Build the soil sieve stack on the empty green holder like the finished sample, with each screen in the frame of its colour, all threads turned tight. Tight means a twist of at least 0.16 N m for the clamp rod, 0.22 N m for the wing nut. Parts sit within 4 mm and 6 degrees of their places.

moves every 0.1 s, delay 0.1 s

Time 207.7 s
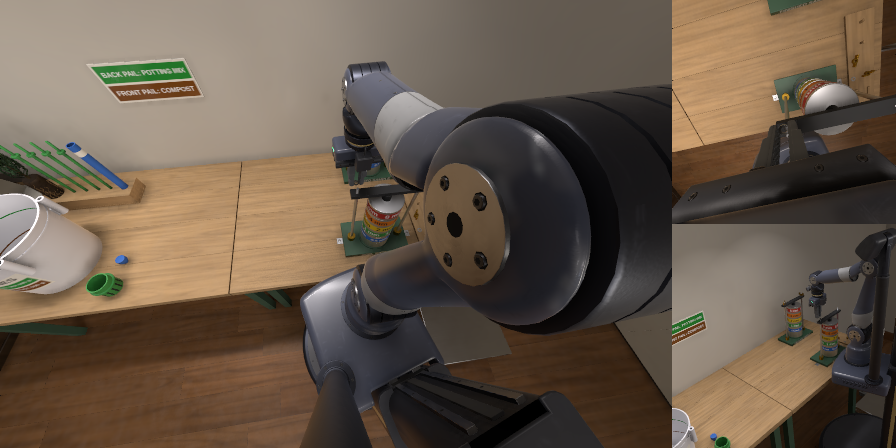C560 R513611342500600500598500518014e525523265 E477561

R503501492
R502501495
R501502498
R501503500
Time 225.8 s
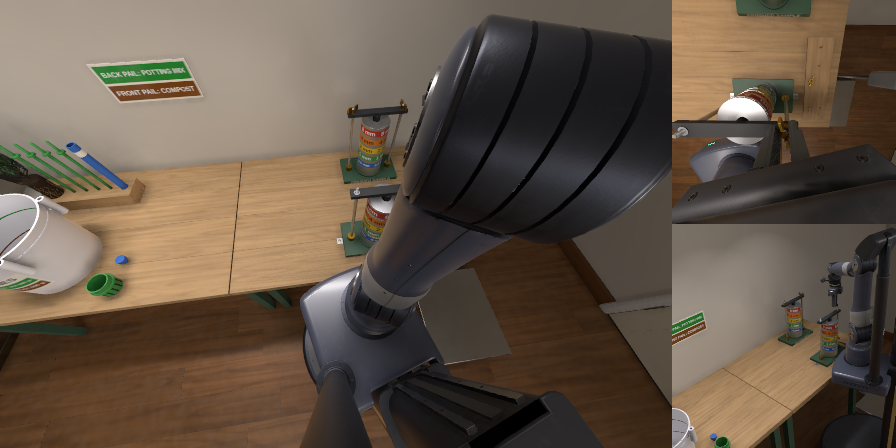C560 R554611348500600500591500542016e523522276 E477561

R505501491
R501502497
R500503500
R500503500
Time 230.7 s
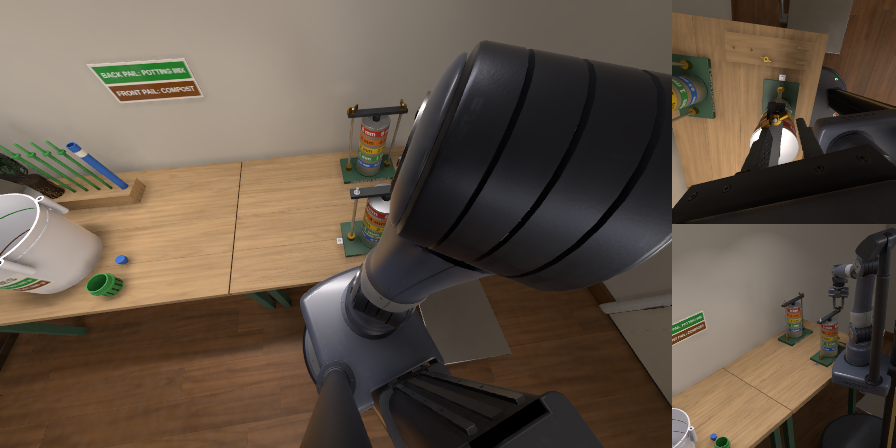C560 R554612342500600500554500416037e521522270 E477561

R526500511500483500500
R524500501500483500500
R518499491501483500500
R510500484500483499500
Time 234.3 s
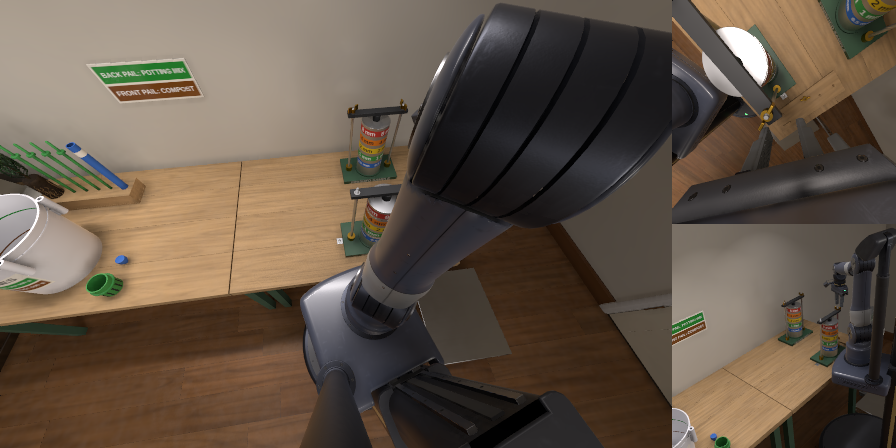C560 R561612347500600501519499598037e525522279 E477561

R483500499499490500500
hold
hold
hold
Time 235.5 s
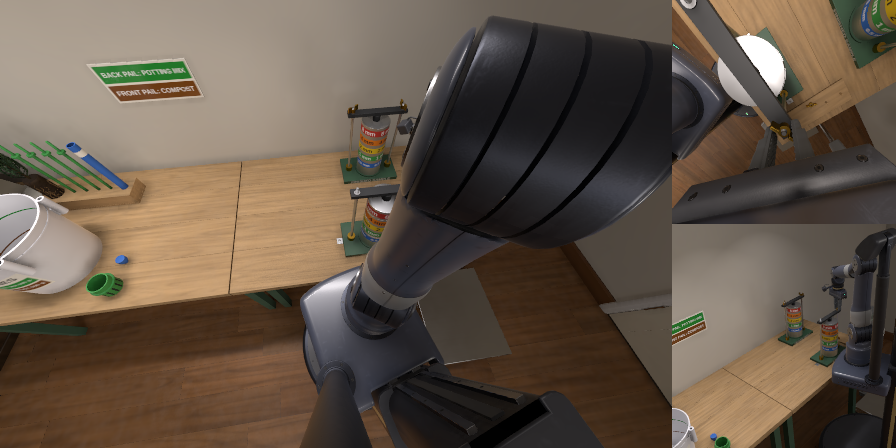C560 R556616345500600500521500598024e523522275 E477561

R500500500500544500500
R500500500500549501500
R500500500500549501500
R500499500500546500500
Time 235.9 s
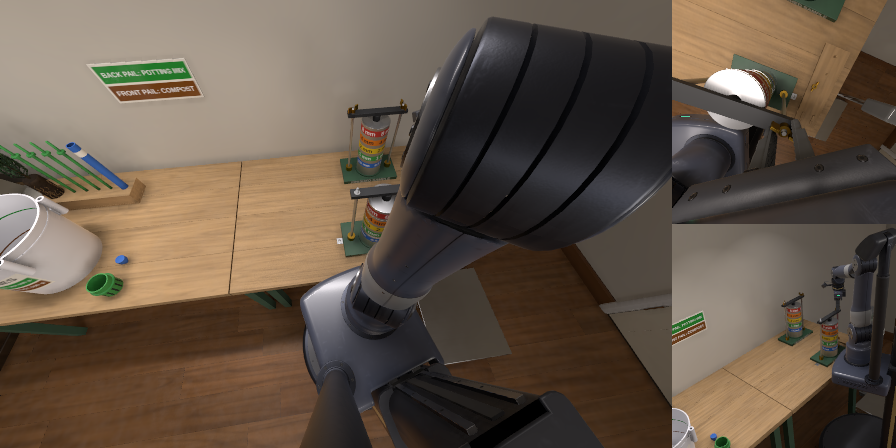C560 R556616345500600500578500563024e523522275 E477561

R500499500500538500500
R500500500500530500500
R500500500500524500500
R500500500500520500500
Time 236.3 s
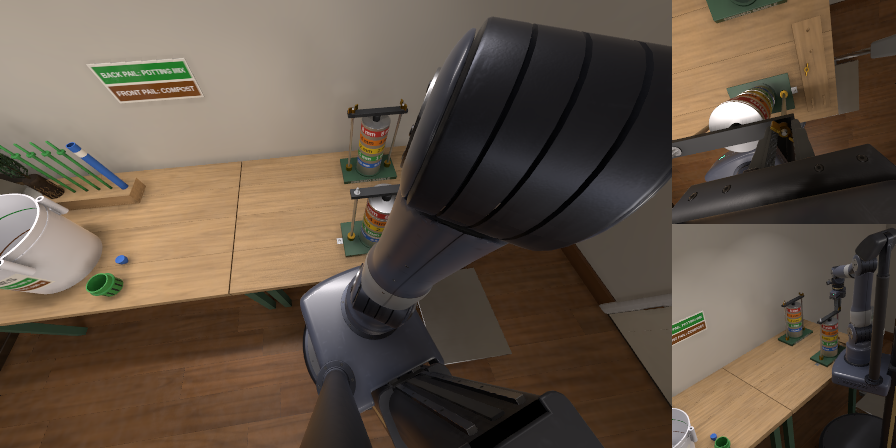C560 R556616345500600500599500514024e523522275 E477561

R500500500500519500500
R500500500500519500500
R500500500500520501500
R500500500500520501500
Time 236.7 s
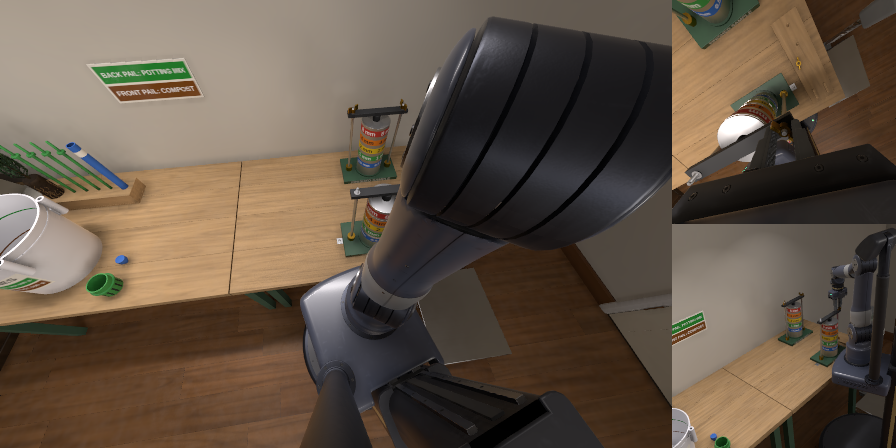C560 R556616345500600500599500485024e523522275 E477561

R500500500500520500500
R500500500500519500500
R500500500500520500500
R500500500500519500500
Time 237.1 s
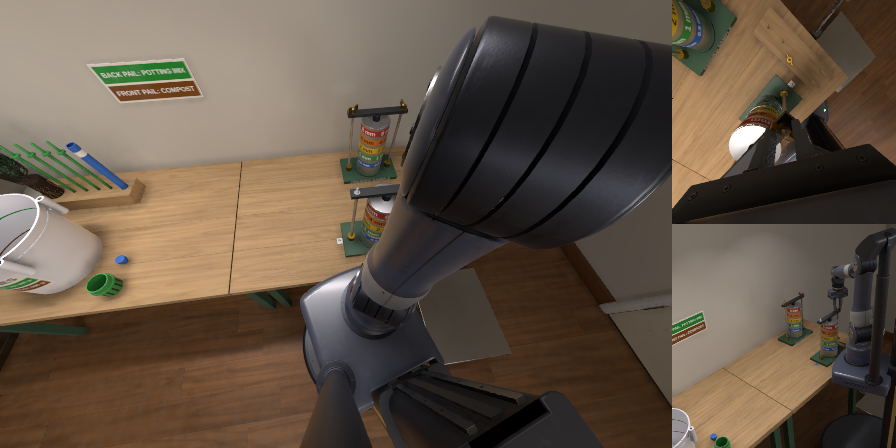C560 R556616345500600500590500456025e523522275 E477561

R500500500500515500500
R500500500500496500500
hold
hold
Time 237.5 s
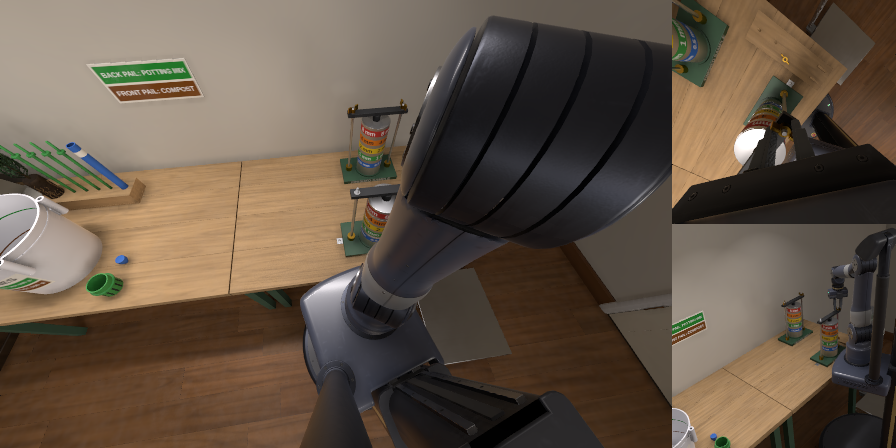C560 R556616345500600500587500450023e523522275 E477561

hold
hold
R500500500500500500509
hold
hold
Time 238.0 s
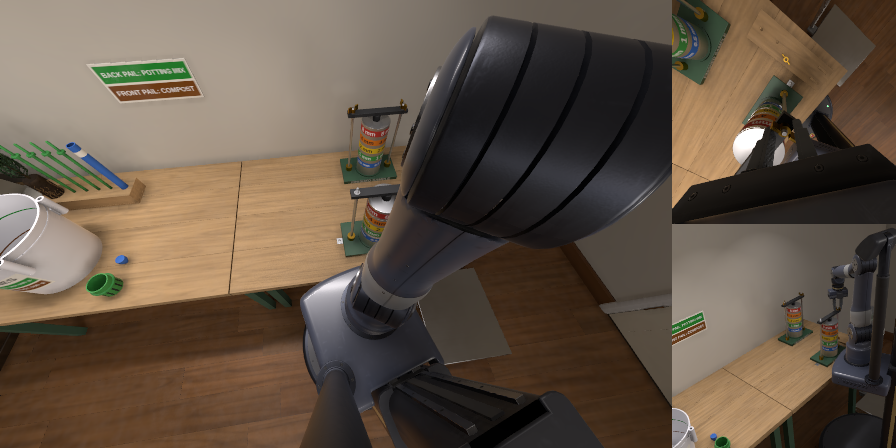C560 R556616345500600500587500450032e523522275 E477561

hold
R501496500
R502484501
R504475503
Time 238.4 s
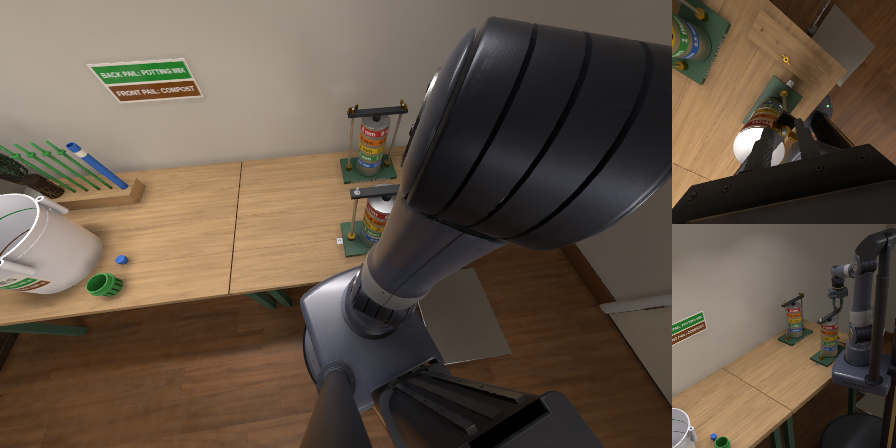C560 R556614345500600500587500451032e523522275 E477561

R511477507
R519489512500500500503
R528510518
R534529522
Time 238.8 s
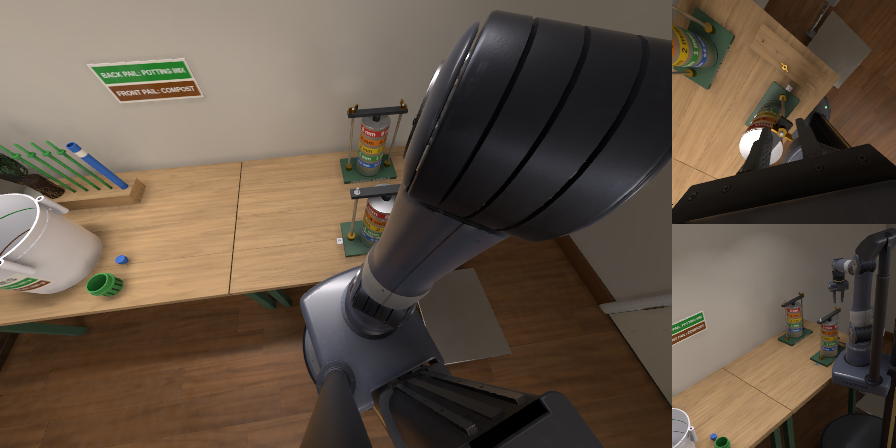C560 R562607349500600500587500450035e524522277 E477561

R536543523
R534551521
R532555519
R529558516500495499500
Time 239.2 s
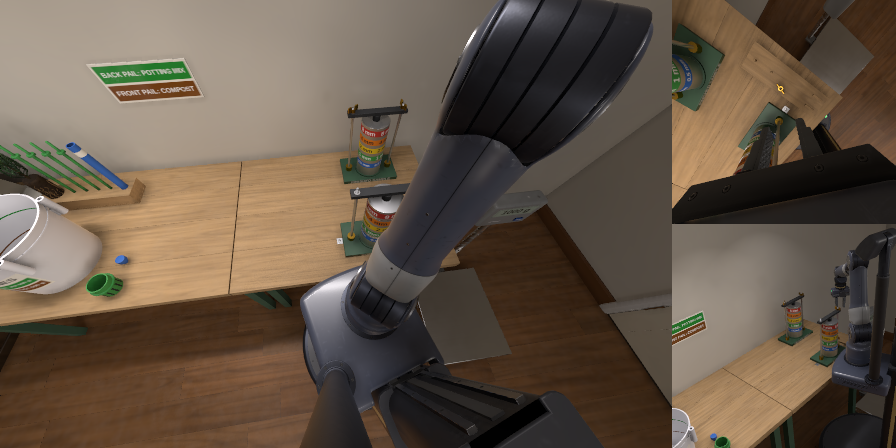C560 R577627358500600500587500450035e536525295 E477561

R521559512500479500500
R511560508501469500500
R498561503501476499500
R488560500501487499500
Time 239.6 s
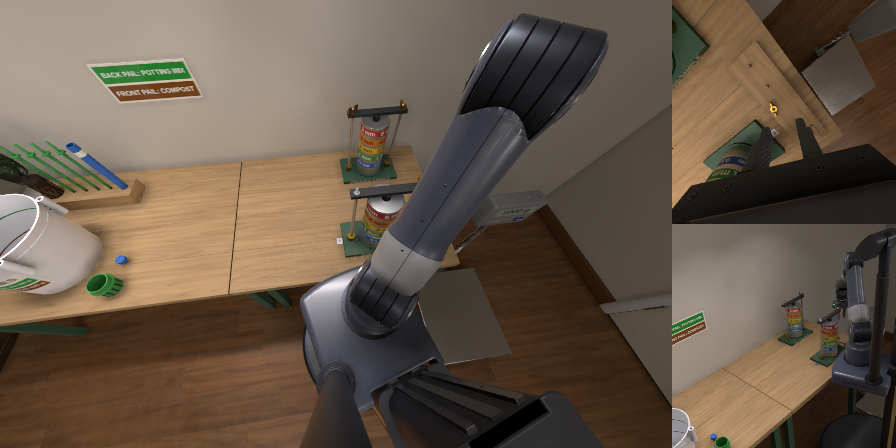C560 R585653363499600500598501479035e550534312 E477561

R483552499
R484544498
R490531499
R496519499
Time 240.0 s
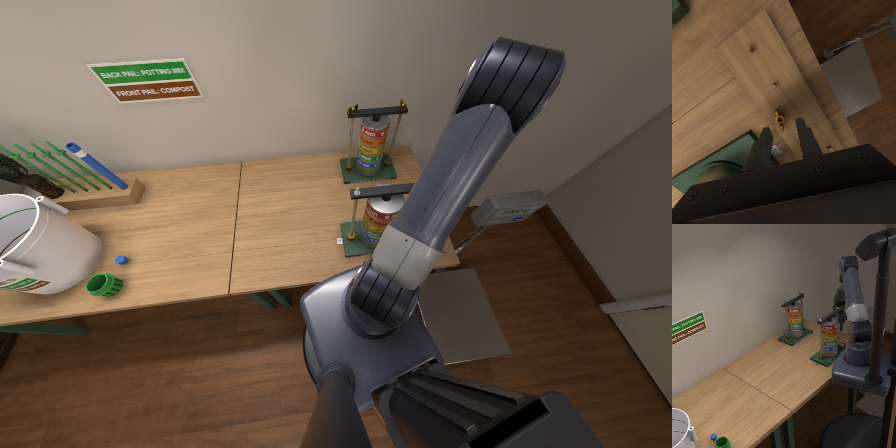C561 R579675363500600500599500486035e555543325 E477561

R498509499
hold
hold
hold
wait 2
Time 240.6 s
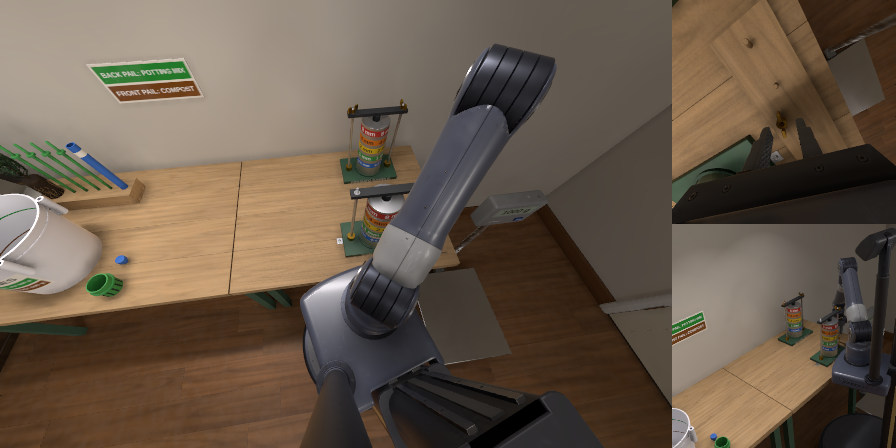C560 R578679363500600500599500486035e557546328 E477561

R500499499
hold
R499499499
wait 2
R498507500500497500491
R497514501500494500500
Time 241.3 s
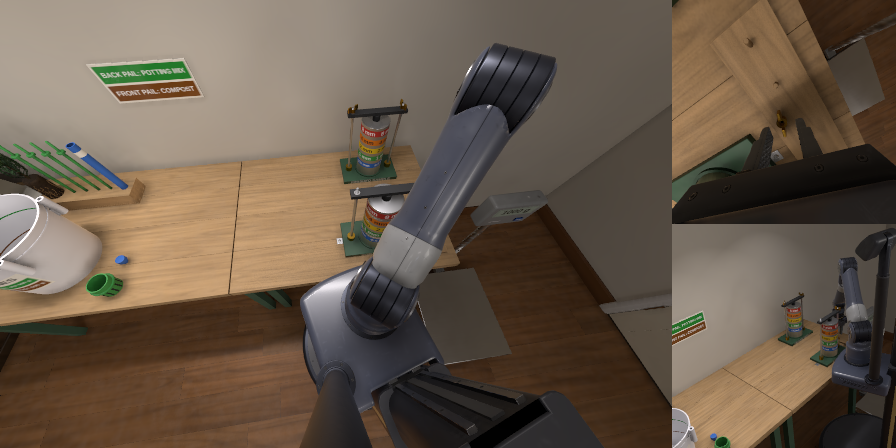C560 R578678362500600500599500486035e557546328 E477561

R498515501500495500500
R499512500
R500507499
R500502499500500500482
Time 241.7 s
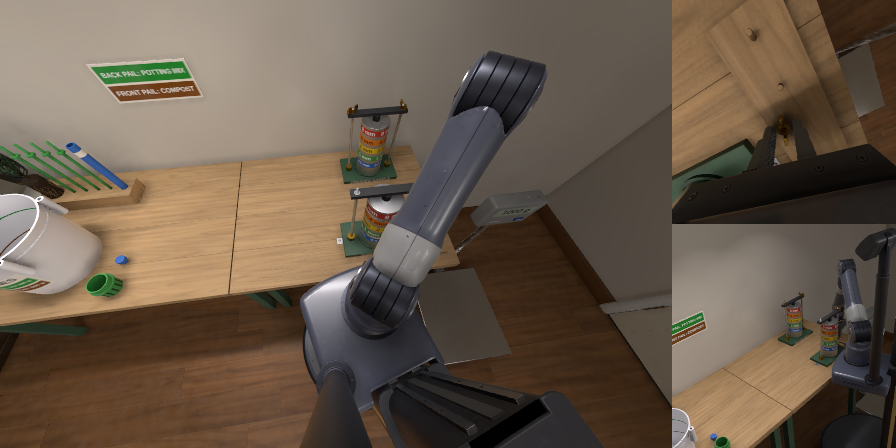C561 R577684363500600500600500492026e558550331 E477561

hold
hold
hold
R500497500
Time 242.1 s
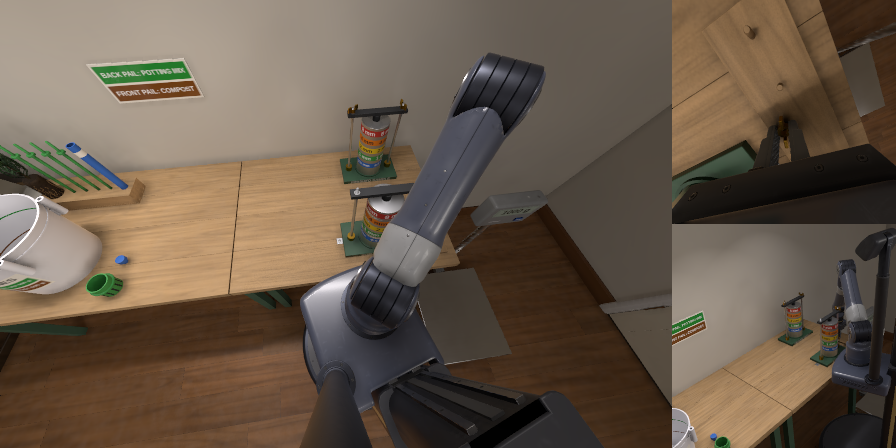C560 R577685363500600500600500492016e559550332 E477561

R500486500500499500500
R500473500500498500500
R502457499500497500500
R503445499500495500500
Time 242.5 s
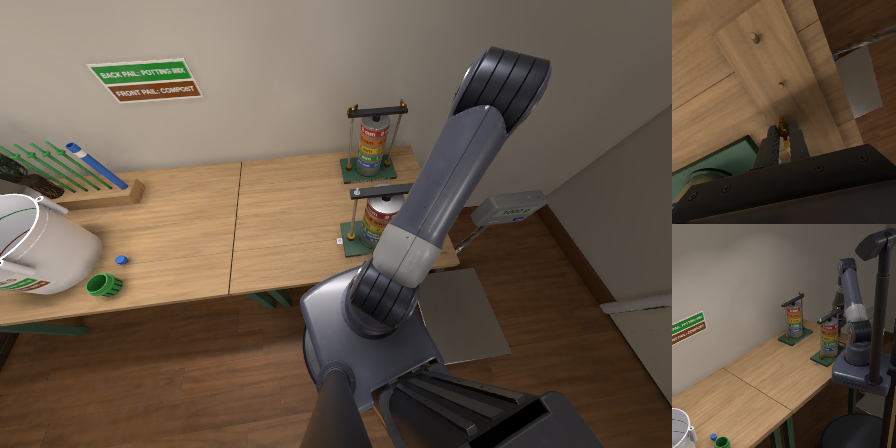C561 R577679363500600500600500493016e556546328 E477561

R503437498500493500500
R502435498500493500500
R494437498500493500500
R482442498499493500500
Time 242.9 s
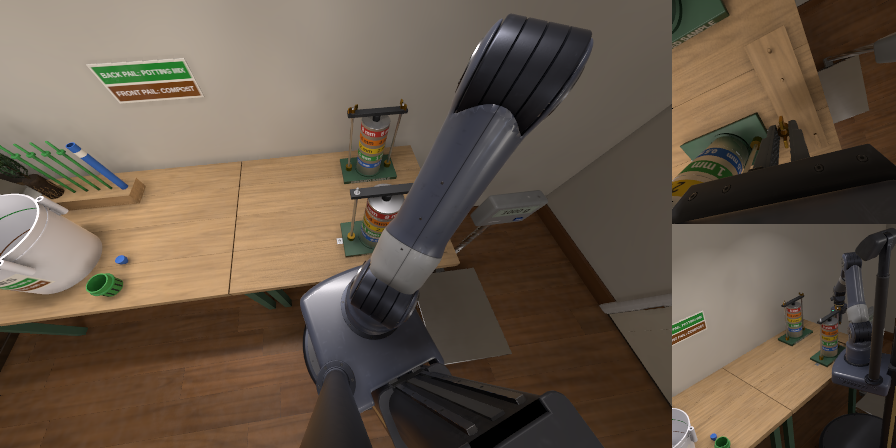C560 R579653362500600500600500502016e547533313 E477561

R466449497499492500500
R454456497500493500500
R446463497500494501500
R443468496500495501500
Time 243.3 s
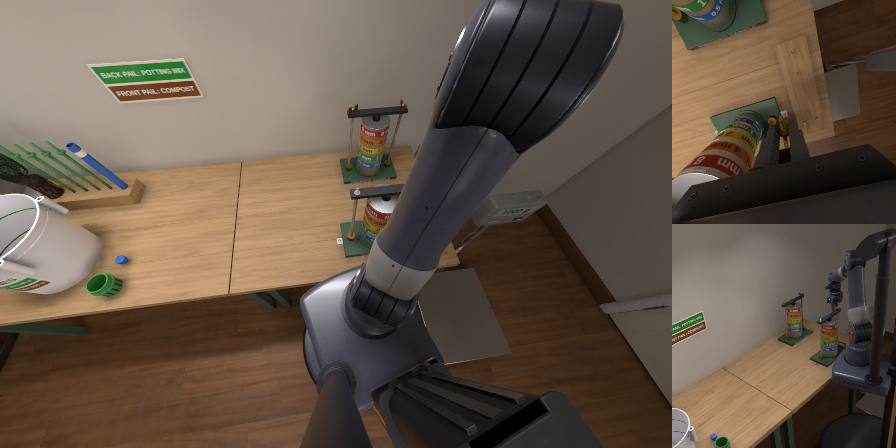C560 R565630361501600500599499513016e534525297 E477561

R442472493
R440475489
R439478485
R442482482
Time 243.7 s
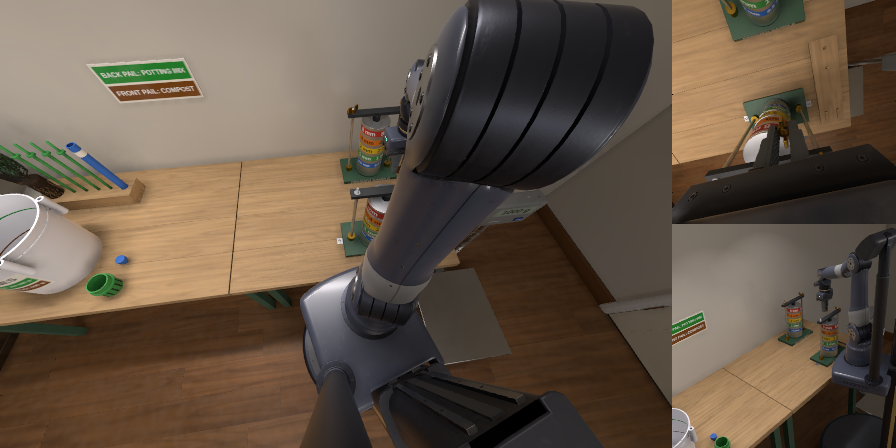C560 R540616358501600500598499518016e525522283 E477561

R450487480
R459492481
R470497484499500501500
R480500489
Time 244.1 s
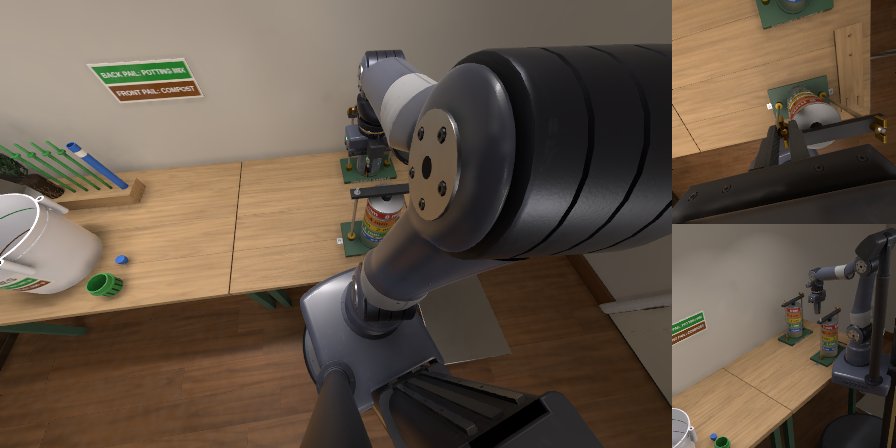C560 R518610350501600500598499518016e524522271 E477561

R490501495
hold
hold
hold
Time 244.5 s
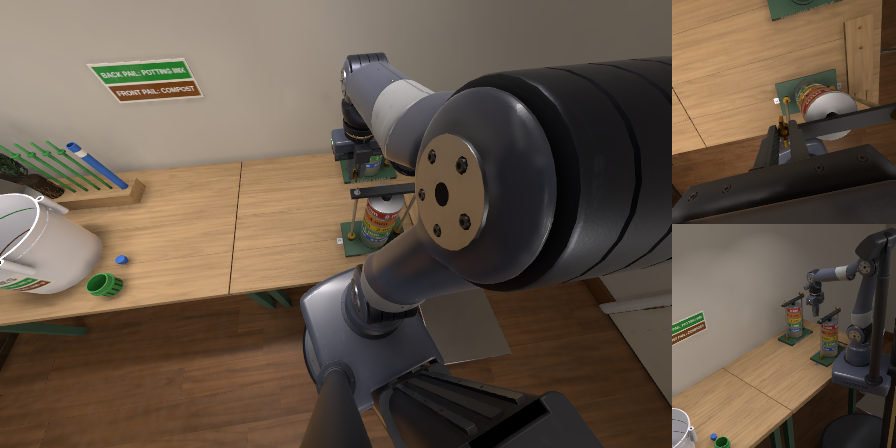C560 R512610347500600500598500518016e525522269 E477561

hold
hold
R501501501
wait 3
R502500492
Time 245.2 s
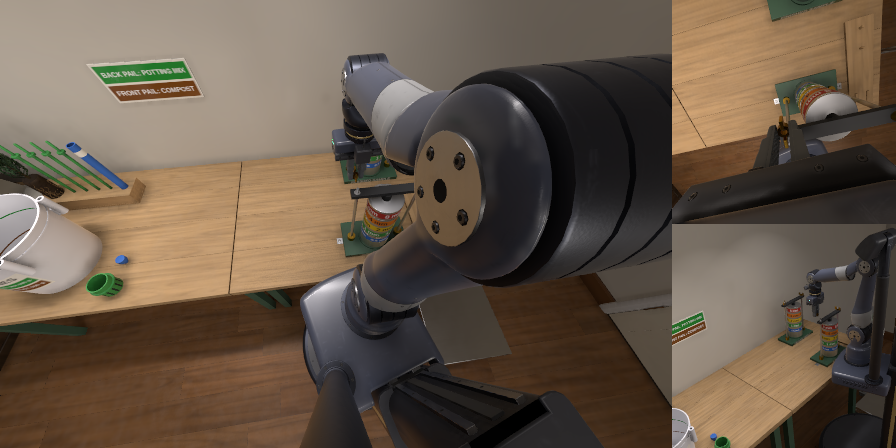C560 R512610347500600500598500518016e525522269 E477561

R503500484
R504500481
R504501483
R502502490
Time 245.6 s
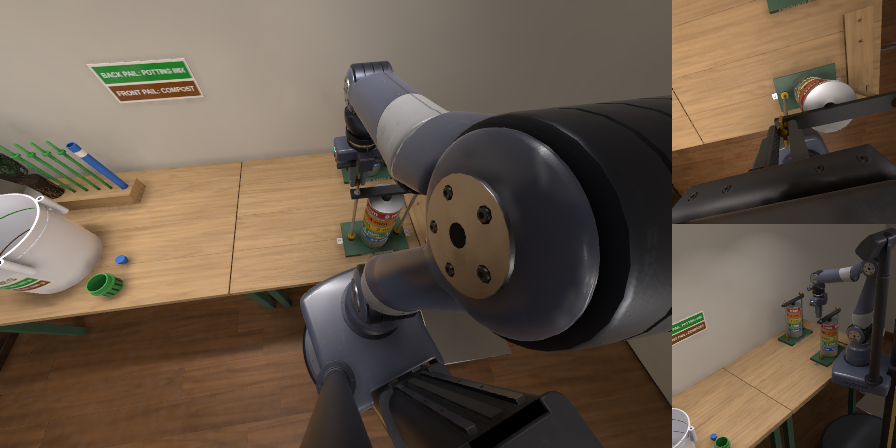C560 R514611341500600500598500518016e525523264 E477561

R501502497
R501502500
R500503500
R500503500
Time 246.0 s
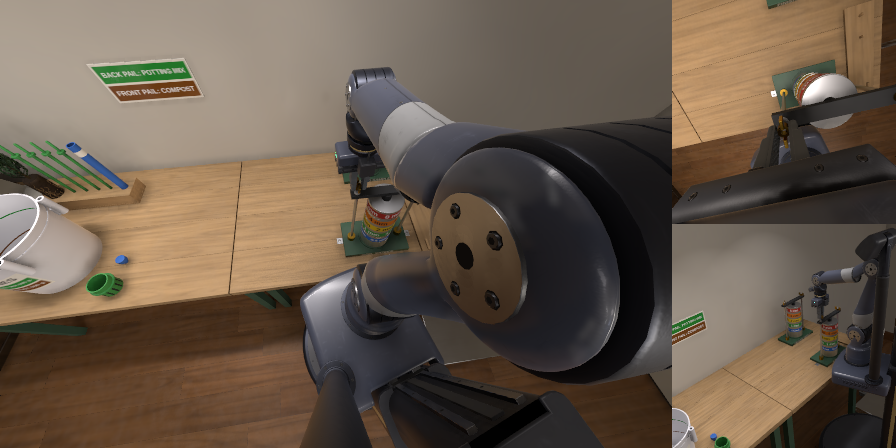C560 R514612339500600500598500518016e526523261 E477561

R500503501
hold
hold
hold
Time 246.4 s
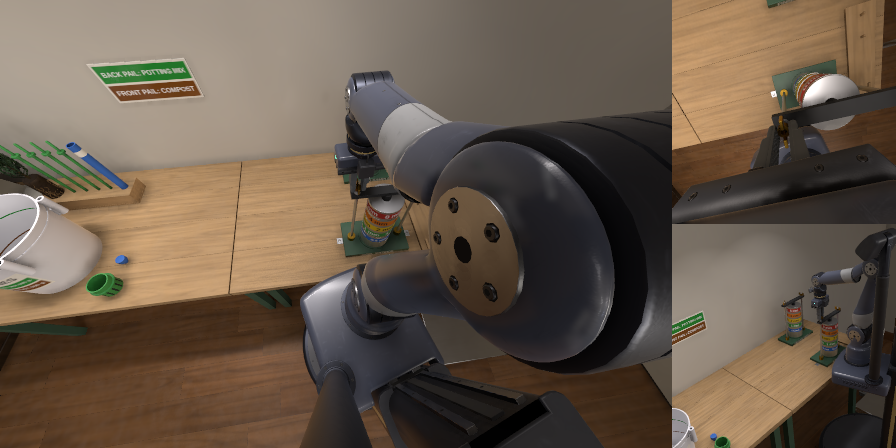C560 R514613339500600500598500518016e526523262 E477561

R501503500
R501505500
R500505500
R500503500500504500500
R501502500500523500500
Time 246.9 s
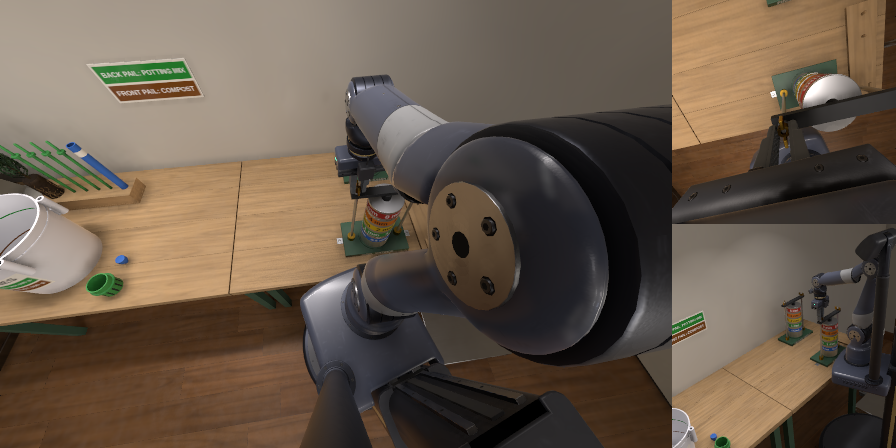C560 R514614339500600500598500518016e526523262 E477561

R500501500500544500500
R500501500500553500500
R500501500500555500500
R501501500500555500500
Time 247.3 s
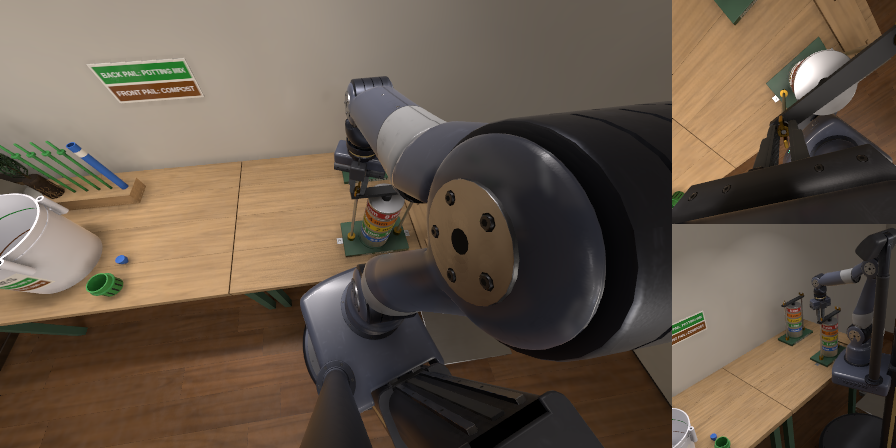C560 R514615339500600500593500464016e525523263 E477561

R501501500500556500500
R501501500500556500500
R501501500500556500500
R501501499500555500500
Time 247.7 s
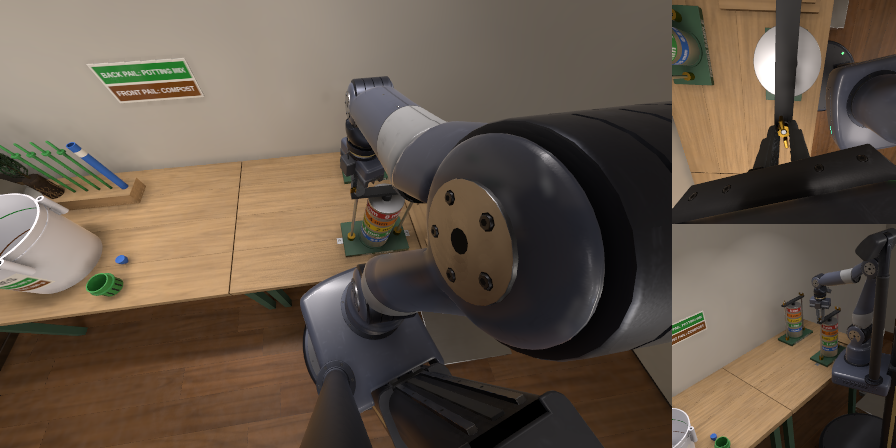C560 R514615339500600500535500406016e526523263 E477561

R501501499500551500500
R501501499500533500500
R501501499500512500521
hold
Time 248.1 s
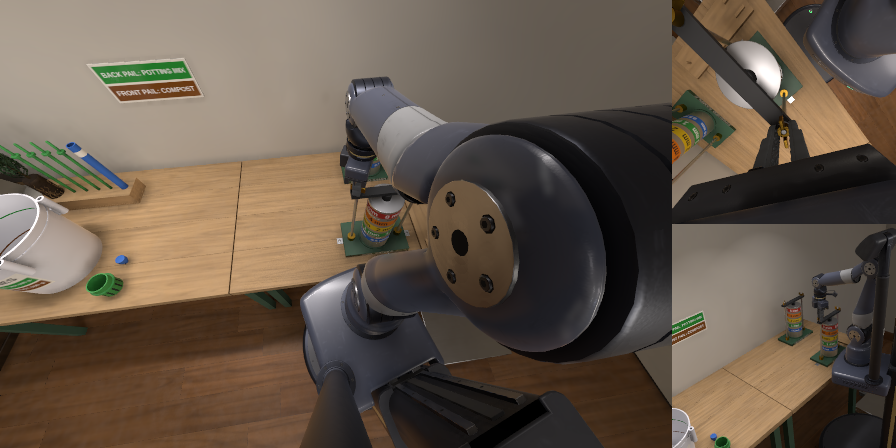C560 R514615339500600500468500405016e526523262 E477561

R500500500
hold
R500499501
R501495501
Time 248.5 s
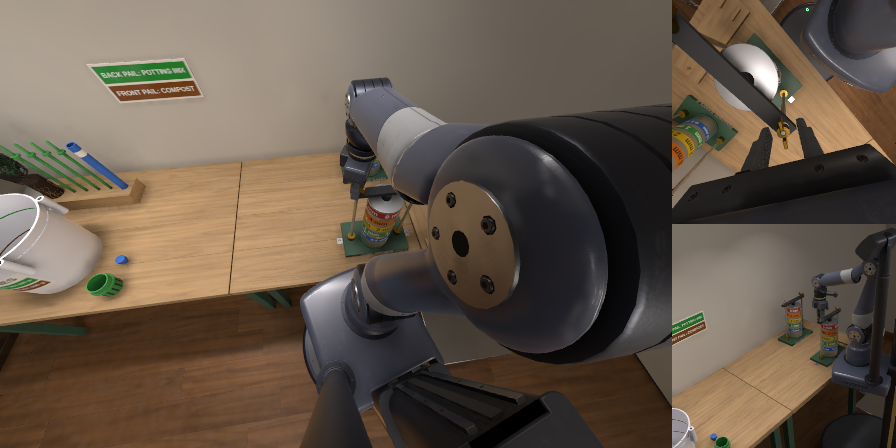C560 R514615339500600500466500406037e526523262 E477561

R501491499
R505493493
R509497488
R507500490
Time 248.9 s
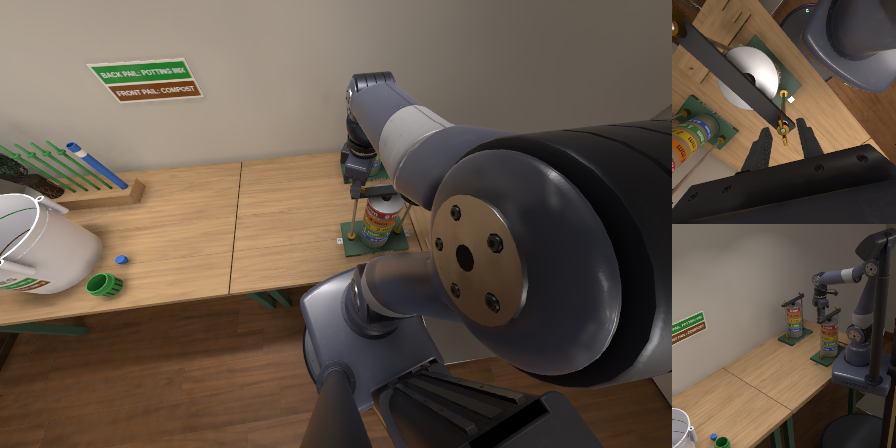C560 R515612338500600500466500406037e526523260 E477561

hold
hold
hold
R504499493500492500500
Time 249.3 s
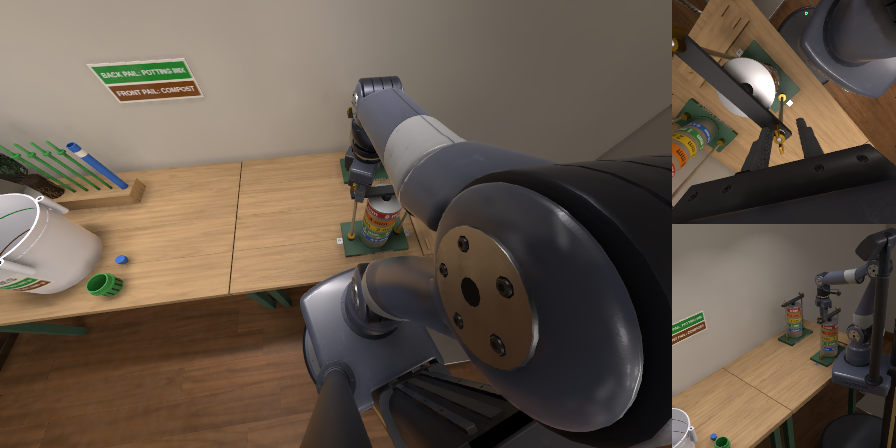C560 R516613335500600500466500406037e526524257 E477561

R507499485500485500500
R500500483500483500500
R491500485500483500500
R482500492500483500500
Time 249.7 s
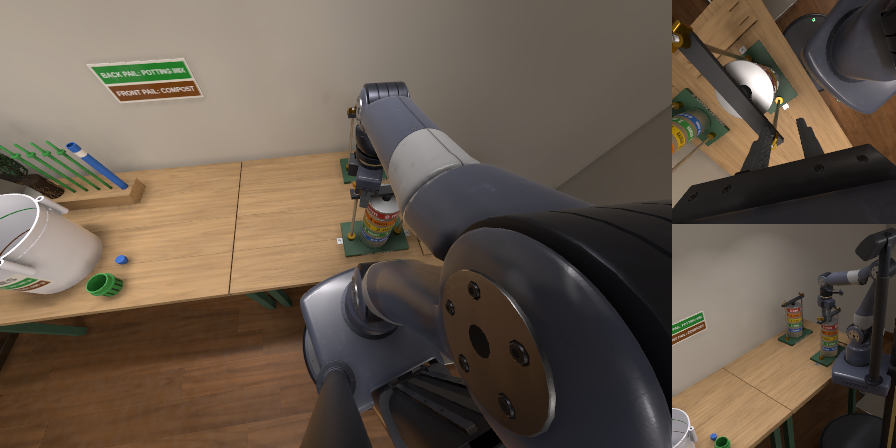C560 R517612331500600500483500401037e526525251 E477561

R478500501499483500500
R481500510499482500500
R489500516500482500500
R500500519500483501500
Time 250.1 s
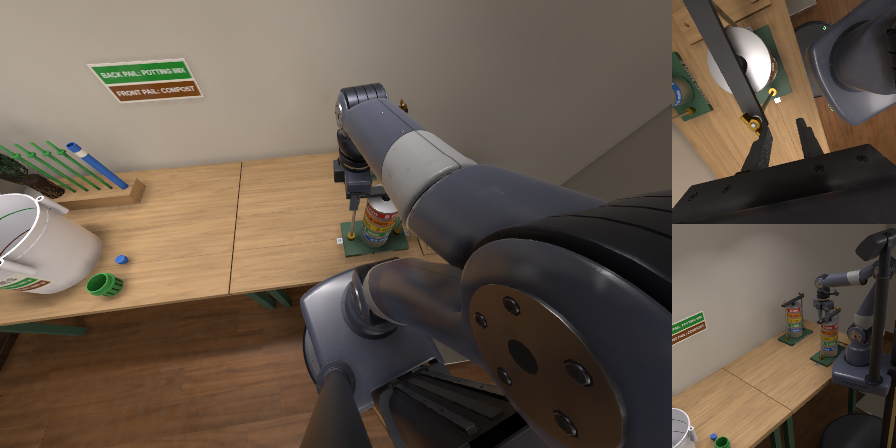C560 R509612330500600500509500400037e529525254 E477561

R511500521500483501500
R521500518500483500500
R527500512501483500500
R528500504501483500500
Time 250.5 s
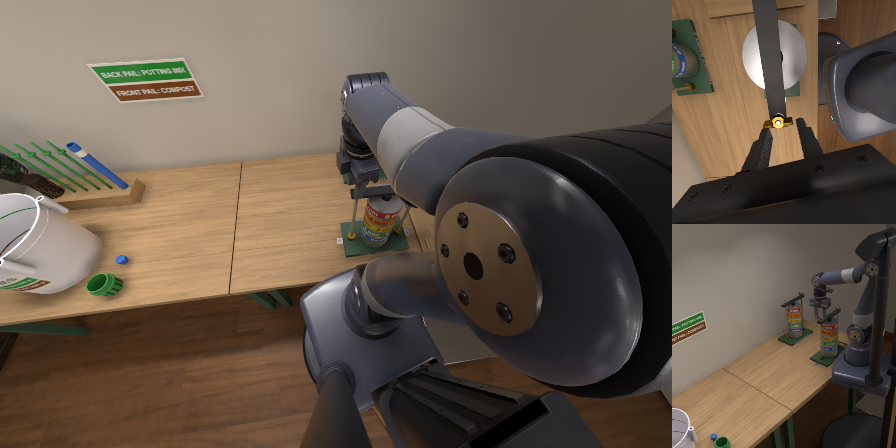C560 R513612338500600499535499406037e526523261 E477561

R525500496500483499500
R515500488500483499500
R506500482500482500500
R495500480500483500500
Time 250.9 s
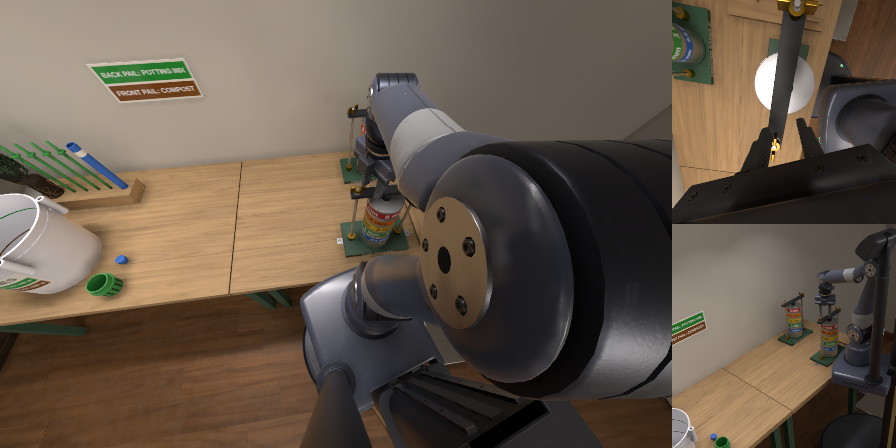C560 R523612337500600500558500419037e524524258 E477561

R486500482500483499500
R481500489499483499500
R480499498499483500500
R485500510500483501500
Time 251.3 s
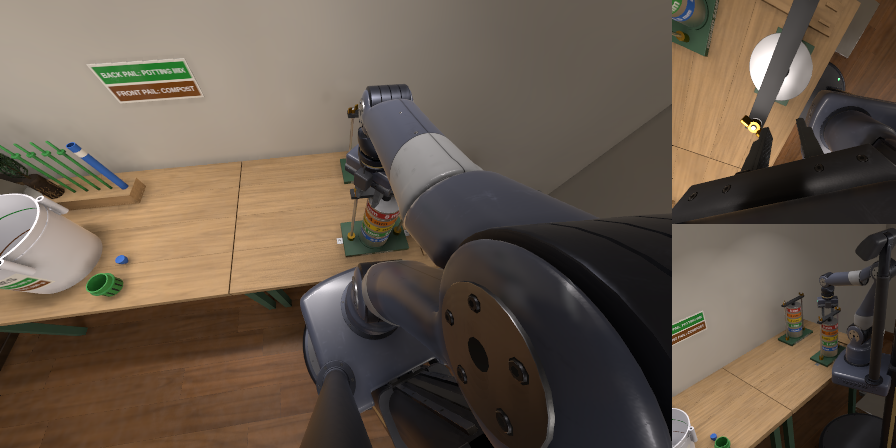C560 R518613330501600500578500437037e526526251 E477561

R491500519500483501500
R499500526500483501500
R506500529500483500500
R514500526500483500500
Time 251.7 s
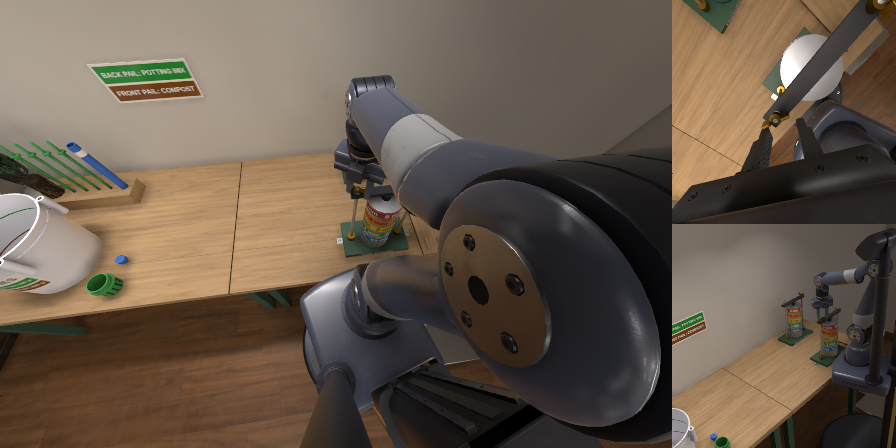C560 R514612337500600500591500459037e526524259 E477561

R519500518500483500500
R520500506501483500500
R518500495501483500500
R514500485500482500500
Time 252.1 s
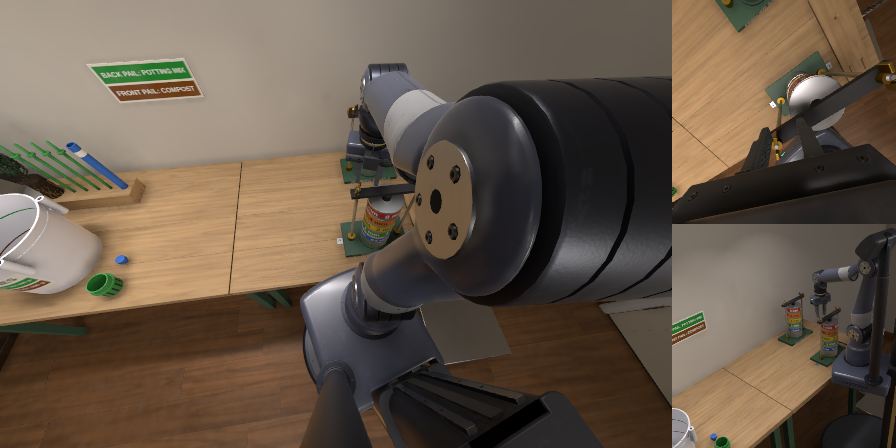C560 R521612344500600500599500484037e524522266 E477561

R508499479500482499500
R499499478500483499500
R491500481500483500500
R484500491500483500500
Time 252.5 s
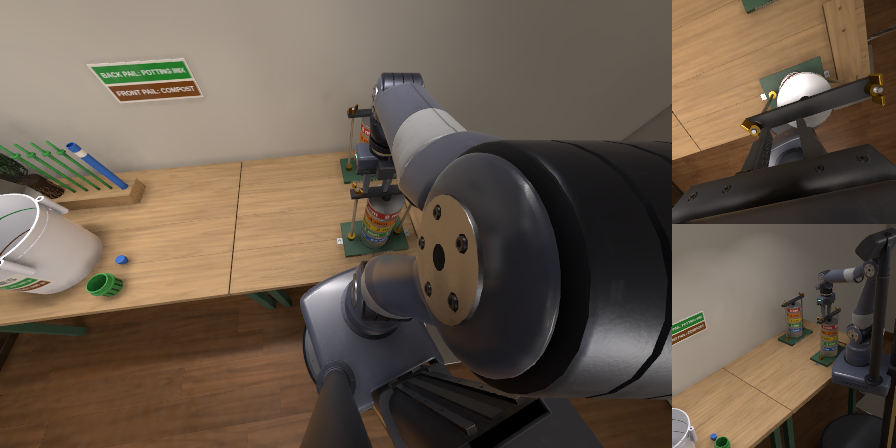C560 R524612337500600500599500511037e523524258 E477561

R481500501499483500500
R480500513499483500500
R482500523500483500500
R489500528500483500500
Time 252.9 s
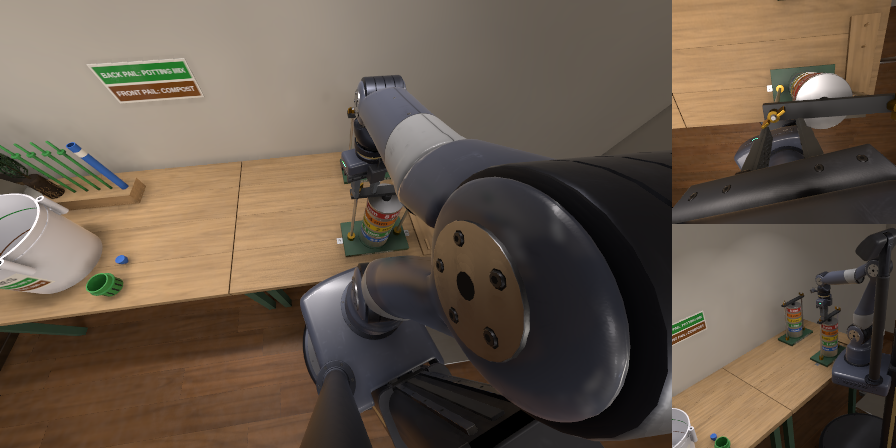C560 R516612337500600500593500537037e525524259 E477561

R496500528500483501500
R506500521500483501500
R514500513501483500500
R519500503501483500500
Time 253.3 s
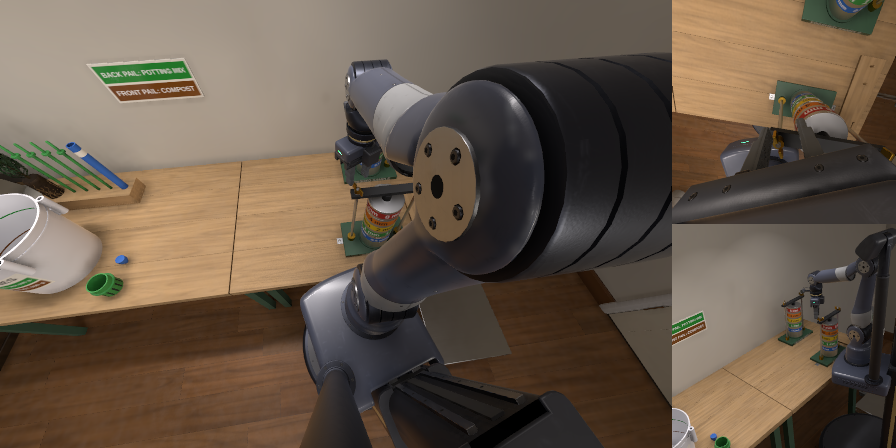C560 R514612347500600499580501560037e524522270 E477561

R521499494501483500500
R517499486500483500500
R511500481500483499500
R501500481500483499500
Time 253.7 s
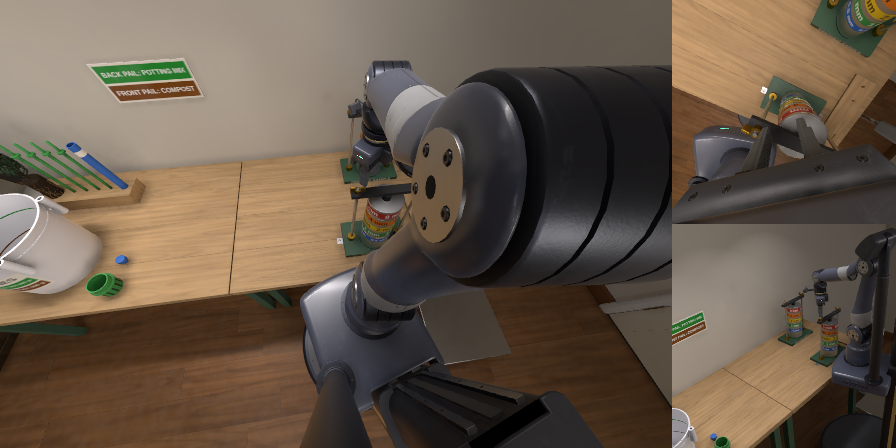C560 R522612346499600500562500578037e524522267 E477561

R490500484500482500500
R480500493499482500500
R476500501499484500500
R484500503500490500500
